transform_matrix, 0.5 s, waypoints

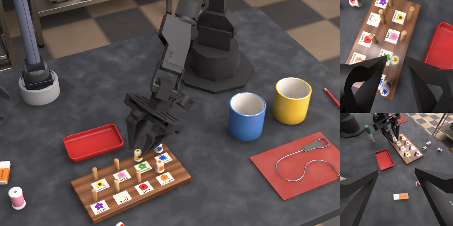R 251 -93 187, 24 71 -66, 96 -29 3, 66. L 330 171 49, 21 -45 -86, -90 -43 0, 34. Camera 1148 -41 907, -70 25 -67, 33 94 -1
right matrix: 0.167 0.956 0.241 0.251 0.637 -0.291 0.714 -0.093 0.753 0.034 -0.657 0.187; gripper: 0.066
left matrix: 0.370 -0.904 0.213 0.330 -0.782 -0.427 -0.455 0.171 0.502 0.001 -0.865 0.049; gripper: 0.034

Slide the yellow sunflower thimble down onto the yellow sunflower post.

right matrix: 0.167 0.956 0.243 0.252 0.639 -0.292 0.711 -0.093 0.751 0.037 -0.659 0.187
left matrix: 0.372 -0.903 0.214 0.330 -0.776 -0.429 -0.462 0.171 0.509 0.006 -0.861 0.049; gripper: 0.013
